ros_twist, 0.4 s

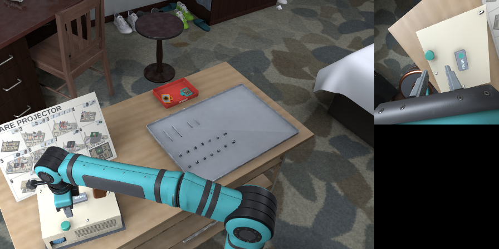R 596 173 186, 0 0 -100, 76 -65 0, 39. Camera -11 498 1216, 35 -60 -72, -83 -55 6

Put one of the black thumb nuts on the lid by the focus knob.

twist: {linear: {x: -0.029, y: -0.212, z: -0.062}, angular: {x: -0.01, y: 0.00, z: 1.62}}
gripper: {position: 0.039}
